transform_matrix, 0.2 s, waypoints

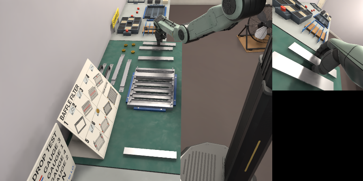R 507 -619 20, 0 0 -100, 8 -100 0, 41, tips 19 26 149, 31 87 150, 9 86 150, -13 48 79. Base. Camera 194 909 976, 24 -70 -67, -96 -27 -6
matrix: 0.996 0.084 0.000 0.507 0.084 -0.996 0.001 -0.619 0.000 -0.001 -1.000 0.020; gripper: 0.041; thumb: 0.019 0.026 0.149; index: 0.031 0.087 0.150; middle: 0.009 0.086 0.150; ring: -0.013 0.048 0.079
base: 0.000 0.000 0.000

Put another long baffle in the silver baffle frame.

matrix: 0.996 0.084 0.000 0.507 0.084 -0.996 0.001 -0.619 0.000 -0.001 -1.000 0.018; thumb: 0.019 0.025 0.149
